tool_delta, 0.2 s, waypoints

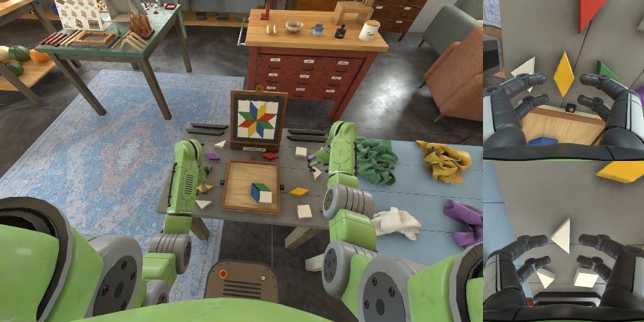R 371 750 457, 0 100 0, -100 0 5, 42, tips 19 -29 131, 18 29 130, -18 28 130, -18 -28 131. L -180 751 371, 0 100 0, -15 0 99, 44, tips 19 30 131, 18 -30 131, -18 -30 131, -18 30 131. Base. Camera 799, 0 83 56, 100 0 0

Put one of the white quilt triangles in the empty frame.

R500500500500500500499t500501500i500500500m500499500r500500500 L500501515500500500490t500495500i500504500m500504500r500496500 B500500500
